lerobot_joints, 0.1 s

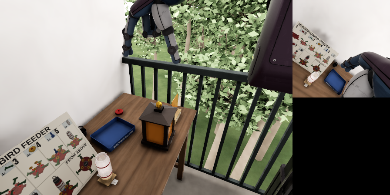R joints 146 -16 -97 113 -77 72 -55, 282 182 1359, 0 0 -100, 100 0 0, 81, tips 13 -11 103, 20 89 104, 5 90 105, -8 34 56, -18 32 50. Torso joints 921. Base. Camera 127 430 1450, 47 -70 -53, -84 -54 -4
{"j1.pos": 145.7, "j2.pos": -15.5, "j3.pos": -97.1, "j4.pos": 112.8, "j5.pos": -77.5, "j6.pos": 72.0, "j7.pos": -54.8, "grip.pos": 100, "thumb_x.pos": 12.7, "thumb_y.pos": -10.6, "thumb_z.pos": 103.2, "index_x.pos": 19.7, "index_y.pos": 88.9, "index_z.pos": 104.3, "middle_x.pos": 5.4, "middle_y.pos": 89.6, "middle_z.pos": 105.3, "ring_x.pos": -8.3, "ring_y.pos": 33.8, "ring_z.pos": 55.6, "little_x.pos": -18.2, "little_y.pos": 32.5, "little_z.pos": 50.2, "t1.pos": 921.4, "forward.pos": 0.0, "left.pos": 0.0, "turn_left.pos": 0.0}

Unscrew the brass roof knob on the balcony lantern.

{"j1.pos": 145.6, "j2.pos": -15.4, "j3.pos": -97.2, "j4.pos": 112.8, "j5.pos": -77.5, "j6.pos": 71.9, "j7.pos": -54.6, "grip.pos": 100, "thumb_x.pos": 12.5, "thumb_y.pos": -10.3, "thumb_z.pos": 103.3, "index_x.pos": 19.3, "index_y.pos": 89.0, "index_z.pos": 104.3, "middle_x.pos": 5.5, "middle_y.pos": 89.6, "middle_z.pos": 105.3, "ring_x.pos": -8.3, "ring_y.pos": 33.8, "ring_z.pos": 55.5, "little_x.pos": -18.1, "little_y.pos": 32.6, "little_z.pos": 50.6, "t1.pos": 921.4, "forward.pos": 0.0, "left.pos": 0.0, "turn_left.pos": 0.0}
